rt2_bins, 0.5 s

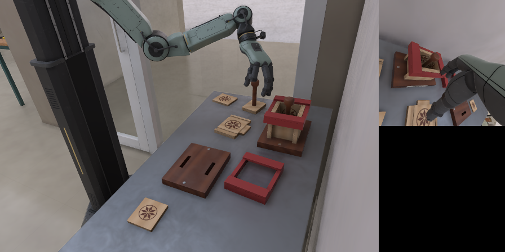R 650 169 176, -7 -21 -98, 76 -64 8, 104, tips 20 -5 150, 30 118 150, 8 118 150, -13 48 79. Base. Camera 878 -772 635, -41 73 -54, 89 44 -9

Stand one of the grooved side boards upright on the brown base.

0 93 137 71 95 156 180 13 128 128 128 128 128 128 128 128 128 128 128 128 128 128 128
